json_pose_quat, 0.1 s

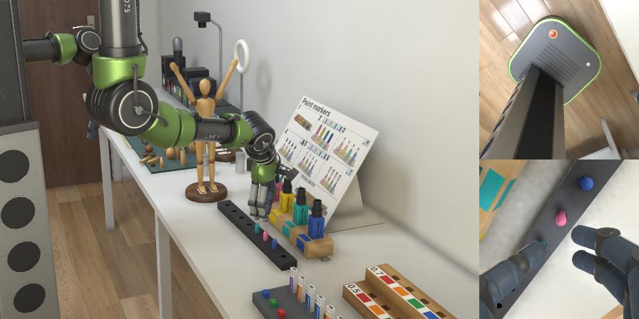R 444 -177 94, 0 0 -100, -90 -43 0, 20, tips 0 -19 146, 12 18 147, -12 18 147. L 235 160 243, 0 0 -100, 57 -82 0, 126, tips 0 75 145, 12 -74 147, -12 -74 147. Base. Camera -415 -1144 697, 59 73 -34, 78 -63 1
{"right": {"position": [0.444, -0.177, 0.094], "rotation": [0.001, -0.847, 0.532, 0.000], "gripper": 0.020, "thumb": [0.000, -0.019, 0.146], "index": [0.012, 0.018, 0.147], "middle": [-0.012, 0.018, 0.147]}, "left": {"position": [0.235, 0.160, 0.243], "rotation": [0.001, -0.954, -0.300, 0.001], "gripper": 0.126, "thumb": [0.000, 0.075, 0.145], "index": [0.012, -0.074, 0.147], "middle": [-0.012, -0.074, 0.147]}, "base": [0.000, 0.000, 0.000]}

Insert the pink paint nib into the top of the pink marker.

{"right": {"position": [0.441, -0.178, 0.078], "rotation": [0.002, -0.845, 0.535, -0.001]}}
